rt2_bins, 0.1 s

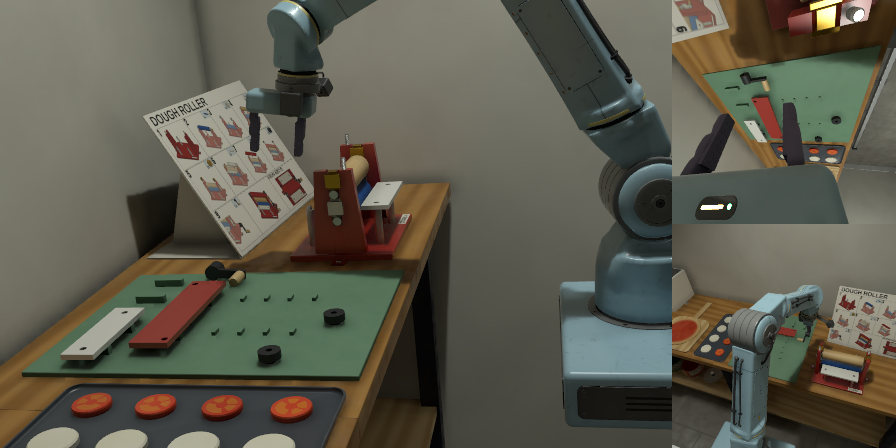R 582 -51 210, 17 0 -99, -99 -1 -17, 60. Base. Camera 189 1203 469, 25 -93 -29, -97 -23 -11

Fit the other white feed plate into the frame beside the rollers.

0 140 144 122 128 128 128 41 128 128 128
